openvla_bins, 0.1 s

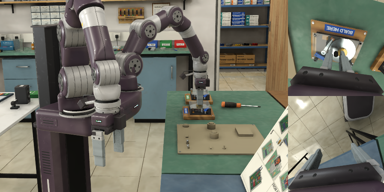R -93 158 1030, 2 97 23, 41 -22 89, 94. L 278 27 1889, 2 97 24, 7 -24 97, 24. Base. Camera 529, -2 -97 -23

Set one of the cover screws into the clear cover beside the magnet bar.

128 128 128 128 128 128 255 128 124 127 128 128 128 65 128 128 128
